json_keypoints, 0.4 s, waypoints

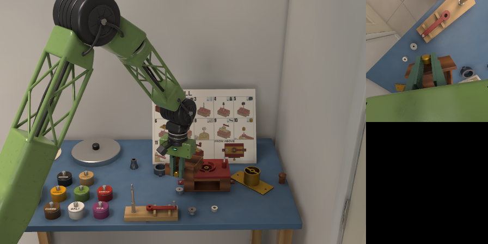R 713 -90 134, -8 -3 -100, -25 97 -1, 19. Base. Camera -285 -900 1002, 70 55 -46, 61 -79 -1
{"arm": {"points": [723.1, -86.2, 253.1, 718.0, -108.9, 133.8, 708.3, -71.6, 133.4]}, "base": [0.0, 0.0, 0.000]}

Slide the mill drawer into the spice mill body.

{"arm": {"points": [756.2, -169.5, 244.2, 749.3, -187.2, 125.3, 737.8, -170.3, 125.2]}, "base": [-0.1, 0.0, 0.000]}
